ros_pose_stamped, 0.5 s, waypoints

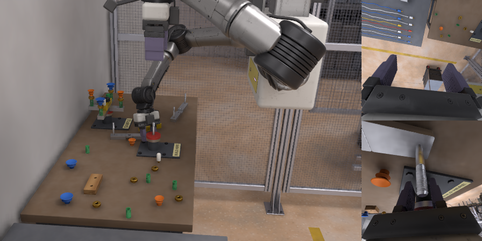R 461 -126 887, -17 30 -94, -87 -49 0, 32. L 380 440 1387, 0 0 -100, 0 -100 0, 94. Base. Camera 299 1301 1592, 2 -92 -40, -100 -4 4
right_pose: {position: {x: 0.4611, y: -0.1261, z: 0.8871}, orientation: {x: -0.849, y: 0.499, z: 0.150, w: 0.088}}
right_gripper: {position: 0.0318}
left_pose: {position: {x: 0.3801, y: 0.4398, z: 1.3868}, orientation: {x: -1.000, y: 0.000, z: 0.000, w: 0.000}}
left_gripper: {position: 0.0940}
base: {forward: 0.0000, left: 0.0000, turn_left: 0.000}

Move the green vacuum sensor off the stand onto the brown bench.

right_pose: {position: {x: 0.4607, y: -0.1263, z: 0.8860}, orientation: {x: -0.851, y: 0.497, z: 0.148, w: 0.088}}
right_gripper: {position: 0.0000}
left_pose: {position: {x: 0.3802, y: 0.4397, z: 1.3868}, orientation: {x: -1.000, y: 0.000, z: 0.000, w: 0.000}}
